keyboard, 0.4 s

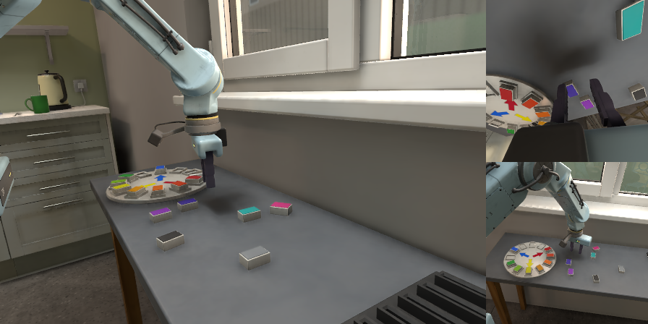R -84 182 641, -1 100 0, 26 1 -97, 32. Camera 245, -2 24 97, 100 7 0

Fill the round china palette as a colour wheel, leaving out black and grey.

> d60 f15 s51 q9
